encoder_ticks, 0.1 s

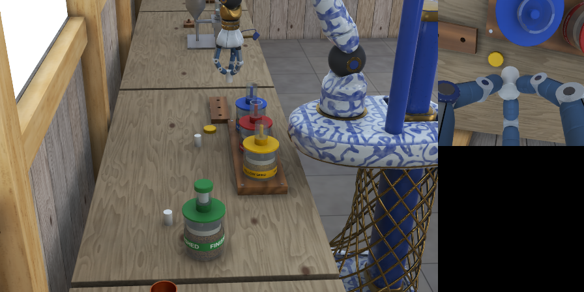R joints -10 21 -49 114 20 53 -120, 403 -206 1027, 1 -1 -100, 31 95 -1, 18, tips 0 -19 145, 13 7 144, -15 8 144. Torso joints 577. Base. Camera 525 1693 1749, -4 -88 -47, -100 4 0
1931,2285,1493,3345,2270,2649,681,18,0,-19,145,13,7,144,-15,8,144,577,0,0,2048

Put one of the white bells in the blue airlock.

1872,2169,1440,3426,2164,2651,734,3,0,-5,138,-4,-3,133,2,-2,133,577,0,0,2048
